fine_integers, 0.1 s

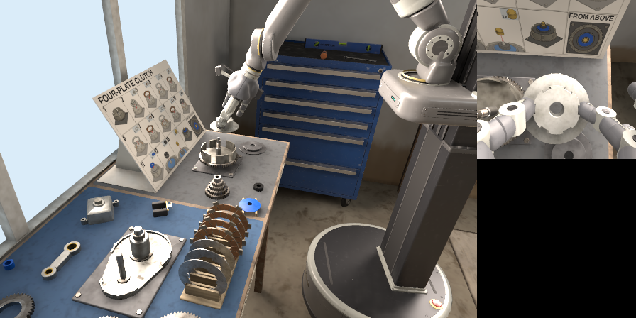R 674 45 117, 42 -9 -90, -17 -99 2, 50, tips 0 -38 176, 30 95 176, 0 35 178, -30 95 176. Camera 548 1079 570, 6 -86 -51, -99 -10 4
67445,4535,11695,30035,-2459,6701,4993,0,-3775,17563,3034,9469,17601,0,3548,17769,-3034,9470,17600

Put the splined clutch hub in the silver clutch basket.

67355,8254,14161,30054,-2445,6675,3496,0,-1762,17011,3034,9429,17614,0,473,16791,-3034,9430,17613
